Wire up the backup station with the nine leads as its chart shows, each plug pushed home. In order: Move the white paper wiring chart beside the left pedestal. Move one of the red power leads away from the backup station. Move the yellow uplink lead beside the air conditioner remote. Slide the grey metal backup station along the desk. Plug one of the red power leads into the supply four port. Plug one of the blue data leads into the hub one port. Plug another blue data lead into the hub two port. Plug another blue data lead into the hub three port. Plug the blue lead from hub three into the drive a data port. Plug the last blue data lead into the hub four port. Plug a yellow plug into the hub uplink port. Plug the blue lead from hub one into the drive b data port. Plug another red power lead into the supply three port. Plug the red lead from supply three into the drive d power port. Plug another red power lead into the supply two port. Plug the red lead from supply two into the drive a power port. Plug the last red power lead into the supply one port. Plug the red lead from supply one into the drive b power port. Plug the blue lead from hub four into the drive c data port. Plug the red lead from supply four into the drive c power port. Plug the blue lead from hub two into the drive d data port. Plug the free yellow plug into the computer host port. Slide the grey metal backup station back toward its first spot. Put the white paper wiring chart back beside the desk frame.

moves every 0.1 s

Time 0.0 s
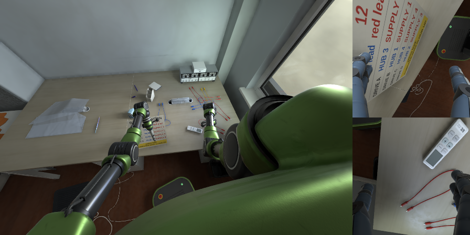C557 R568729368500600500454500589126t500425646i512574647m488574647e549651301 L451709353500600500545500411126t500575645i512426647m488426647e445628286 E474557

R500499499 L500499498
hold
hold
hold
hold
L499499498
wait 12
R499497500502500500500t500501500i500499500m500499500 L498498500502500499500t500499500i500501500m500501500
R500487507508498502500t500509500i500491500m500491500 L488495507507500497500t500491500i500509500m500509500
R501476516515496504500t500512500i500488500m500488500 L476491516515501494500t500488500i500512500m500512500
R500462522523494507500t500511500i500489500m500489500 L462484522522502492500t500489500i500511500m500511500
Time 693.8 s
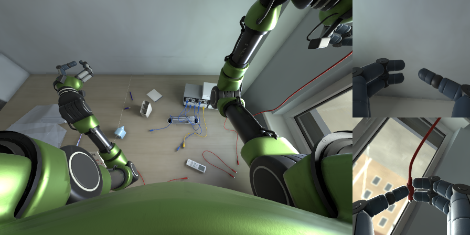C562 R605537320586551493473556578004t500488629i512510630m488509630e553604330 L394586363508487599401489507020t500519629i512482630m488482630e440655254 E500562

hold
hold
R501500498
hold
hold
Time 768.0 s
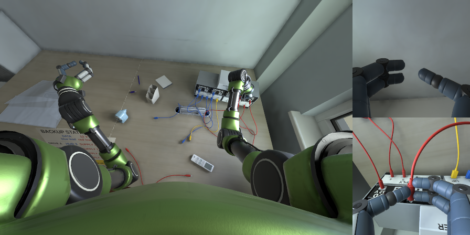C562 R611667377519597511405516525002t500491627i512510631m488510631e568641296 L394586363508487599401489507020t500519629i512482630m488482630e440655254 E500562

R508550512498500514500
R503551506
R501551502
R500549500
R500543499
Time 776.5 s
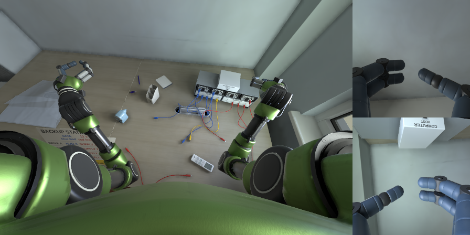C562 R611614372495538592400497496022t500480629i512518630m488519630e567653266 L394586363508487599401489507020t500519629i512482630m488482630e440655254 E500562

R493432481539494493500
R495439479535495494500
R497449479530497495500
R498464484521498496500
R499481491512499498500
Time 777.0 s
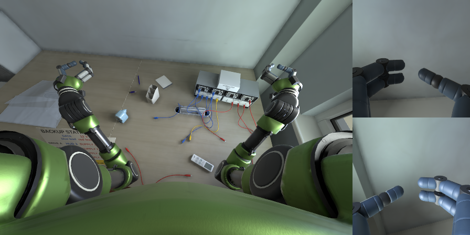C562 R609588364489491599401510490022t500480629i512518630m488519630e563655256 L394586363508487599401489507020t500519629i512482630m488482630e440655255 E500562

hold
hold
hold
hold
R500496498e500497500 L500496499e500497500
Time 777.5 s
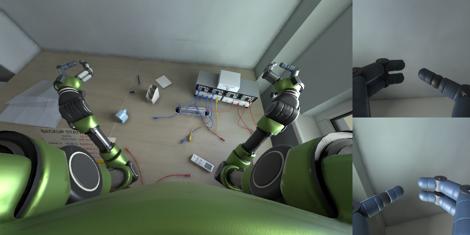C562 R609586363489487599401511490022t500480629i512518630m488519630e562655255 L394586363508487599401489507020t500519629i512482630m488482630e440655254 E500562

R500491498e500492500 L500491499e500492500
R500485499e500485500 L500485499e500485500
R500479499e500480500 L500479498e500479500
R500474499e501476501 L500474498e499476502
R500469498e503475504 L500469498e497475505
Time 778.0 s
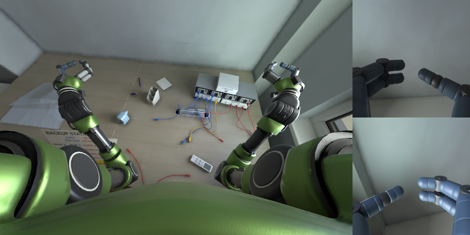C562 R609586363489487598401511490022t500480629i512518630m488519630e562656256 L394585363508487599401489507020t500519629i512482630m488482630e440656255 E500562

R500470499e502475503 L500470499e497475504
R500471499e502475502 L500471499e498475503
R500475499e500475499 L500475499e500475500
R500475498e499475499 L500475499e500475500
R500475498e499475499 L500475498e500475500
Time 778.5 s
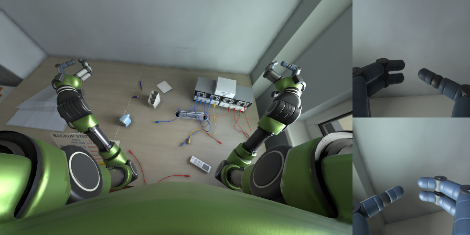C562 R609585363489487599401511490022t500480629i512518630m488519630e563656256 L394584363508487599401489507020t500519629i512482630m488482630e439656256 E500562

R500474498e500475500 L500474498e500475501
R500475499e500475500 L500475498e500475500
R500475499e500475500 L500475499e500475500
R500474499e500475500 L500475499e500475500
R500474499e500475500 L500474499e500475501
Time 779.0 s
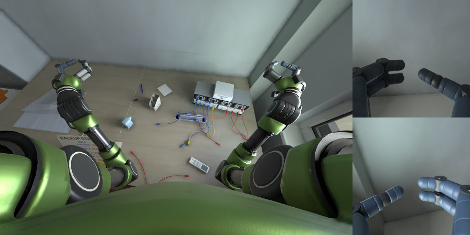C562 R609584363489487599401511490022t500480629i512518630m488519630e563656256 L394584363508487599401489507020t500519629i512482630m488482630e439656256 E500562

R500474499e500475500 L500474499e500475500
R500474499e500475500 L500473498e500475501
R500475498e499475499 L500475498e500475500
R500474498e500475500 L500474498e500475500
R500475498e500475500 L500475499e500475500
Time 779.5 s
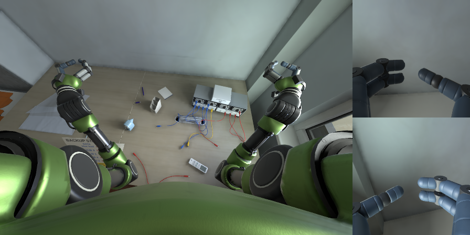C562 R609584363489487599401511490022t500480629i512518630m488519630e563656256 L394584363508487599401489507020t500519629i512482630m488482630e439656256 E500562

R500475499e500475500 L500475499e500475500
R500477499e499475498 L500477499e501475498
R500481499e496475495 L500481499e503475495
R500486498e497482496 L500487498e503482496
Re498491498 L500493498e501491498
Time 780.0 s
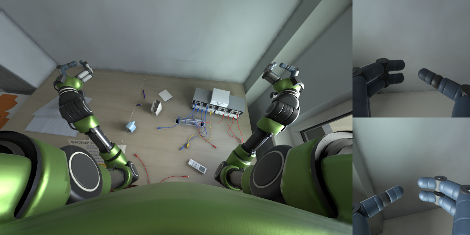C562 R609586363489487598401511490022t500480629i512518630m488519630e562655255 L395586363508487599401489507020t500519629i512482630m488482630e440655254 E500562

hold
hold
hold
B501503504
B503513518
